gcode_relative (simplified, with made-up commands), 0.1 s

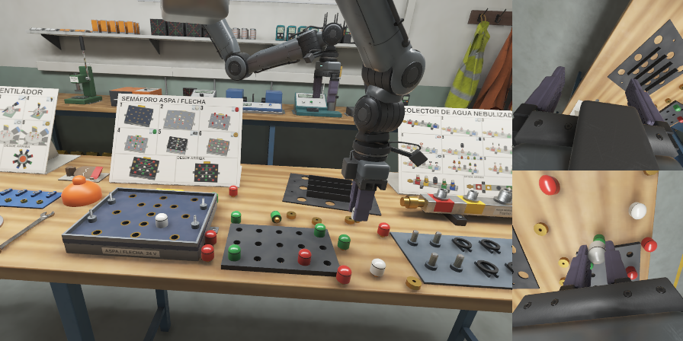R 275 -556 102, 0 -1 -100, -34 -94 0, 24. L 461 -51 271, 0 0 -100, 0 -100 0, 94. Base. Camera -104 -979 399, 30 88 -38, 95 -30 4

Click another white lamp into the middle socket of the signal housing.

T1 G91 G1 X-21.6 Y10.4 Z1.6 A0.0 B0.0 C0.0 S1.3
